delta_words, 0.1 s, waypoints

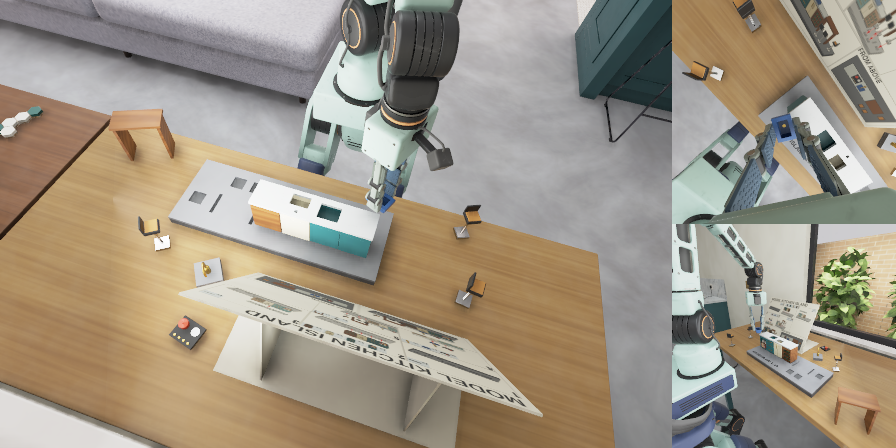R 114 514 386, 1 100 0, -66 1 -75, 31. Base. Camera 679, 5 85 53, 100 -6 0

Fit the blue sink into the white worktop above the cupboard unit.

R left 107 up 12 away 11 ccw 21 close 4 B500500500
